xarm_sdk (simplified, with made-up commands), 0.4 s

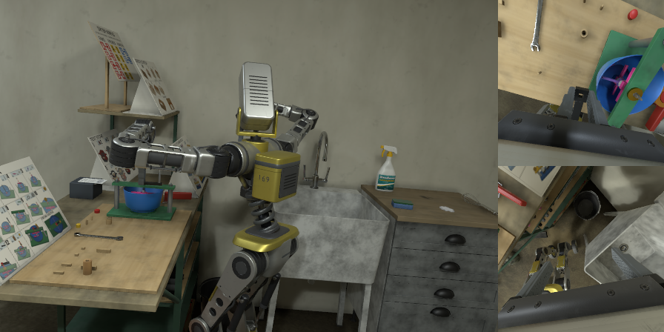R 308 -349 298, 0 0 -100, 0 -100 0, 110. L 383 250 187, -1 1 -100, 64 -76 -1, 23. Base. Camera -757 1244 580, 54 -82 -20, -82 -56 9
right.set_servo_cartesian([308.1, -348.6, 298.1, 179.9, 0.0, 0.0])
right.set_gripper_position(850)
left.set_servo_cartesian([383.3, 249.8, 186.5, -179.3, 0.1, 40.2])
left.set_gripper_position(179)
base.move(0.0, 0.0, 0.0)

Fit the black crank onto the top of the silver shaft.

right.set_servo_cartesian([308.0, -348.7, 297.9, 180.0, 0.0, 0.0])
left.set_servo_cartesian([444.8, 173.3, 193.8, -179.9, -0.2, 37.3])
left.set_gripper_position(1)
base.move(0.1, 0.0, 0.0)
